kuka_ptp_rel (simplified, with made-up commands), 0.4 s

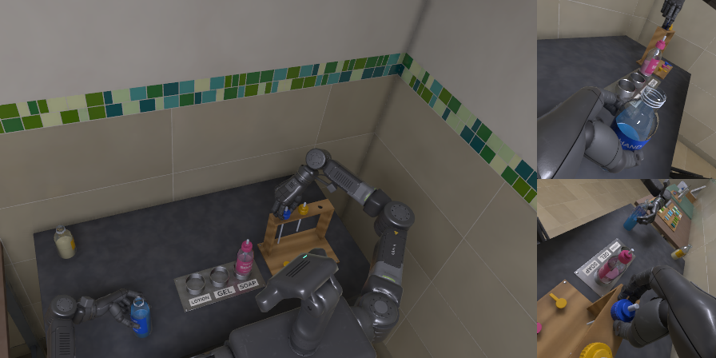R joints 90 47 -85 72 124 -85 -75, 500 -235 210, 0 0 -100, -18 98 0, 26, tips 15 25 124, 25 66 125, 6 66 125, -10 40 59, -21 40 53. L joints 17 58 -20 84 124 -82 -20, 355 284 96, -54 -65 -53, -77 64 0, 48, tips 15 -14 124, 23 -76 125, 6 -78 125, -10 -40 63, -21 -39 56. Torso joints 351. Base. Camera -320 355 1382, 60 -36 -71, -39 -91 13

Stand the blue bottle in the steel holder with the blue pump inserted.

R: PTP_REL {A1 1.12, A2 -0.21, A3 0.52, A4 -0.38, A5 0.26, A6 -1.34, A7 0.81}
R: GRIP(11.3)
R: SET_ring({ring_x -1.0, ring_y 0.7, ring_z -0.3})
L: PTP_REL {A1 0.71, A2 1.68, A3 -0.57, A4 1.53, A5 1.52, A6 0.59, A7 1.23}
L: GRIP(32.5)
L: SET_ring({ring_x 0.1, ring_y 0.3, ring_z -2.5})
L: SET_little({little_x -0.4, little_y -0.8, little_z -3.3})
SET_torso({t1 3.5})
